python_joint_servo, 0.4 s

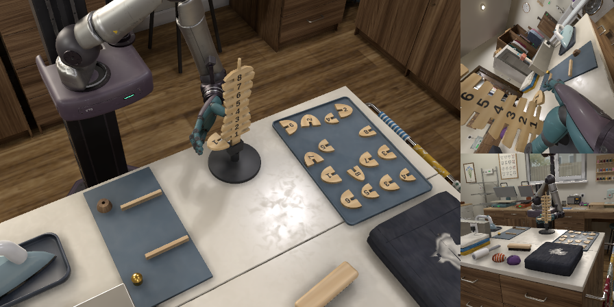R joints -56 53 10 113 89 -95 80, 437 255 1007, 99 16 1, 16 -98 -10, 96, tips 15 -33 109, 21 127 109, 4 128 110, -12 129 106, -30 124 85. Torso joints 713. Base. Camera 1214 -190 1950, -57 33 -75, 49 87 1
arm.servo_j([-0.979, 0.927, 0.180, 1.971, 1.546, -1.657, 1.405])
arm.gripper.move(0.096)
arm.move_thumb(0.015, -0.033, 0.109)
arm.move_index(0.021, 0.127, 0.109)
arm.move_middle(0.004, 0.128, 0.110)
arm.move_ring(-0.012, 0.129, 0.106)
arm.move_little(-0.030, 0.124, 0.085)
torso.move(0.713)
base.move(0.000, 0.000, 0.000)

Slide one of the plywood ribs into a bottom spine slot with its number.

arm.servo_j([-0.954, 0.935, 0.160, 1.928, 1.511, -1.634, 1.380])
arm.move_thumb(0.015, -0.030, 0.112)
arm.move_index(0.021, 0.124, 0.112)
arm.move_middle(0.004, 0.123, 0.114)
arm.move_ring(-0.012, 0.124, 0.110)
arm.move_little(-0.029, 0.120, 0.089)
